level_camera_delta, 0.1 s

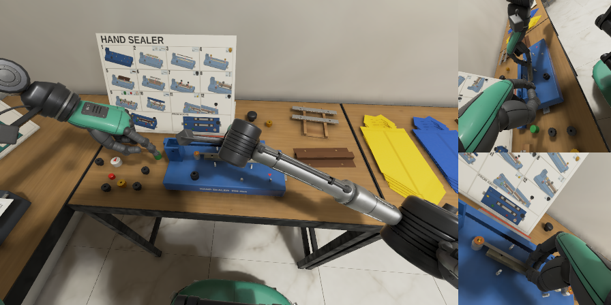R 9 424 327, -2 100 8, 13 -8 99, 3, tips 15 37 124, 24 55 126, 6 56 125, -10 41 63, -21 40 57. L -242 358 283, 0 100 0, -98 0 -19, 0, tips 33 -78 94, 29 -110 121, 5 -40 64, -10 -37 58, -22 -37 55. Base. Head 4 43. Camera 495, -1 79 62, 100 1 0

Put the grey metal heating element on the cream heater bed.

R500500500500500500497t501503499i499498499m500499500r500500500l500500500 L500500500500500500518t493547531i497502502m500490540r500499501l500500500 B500500500
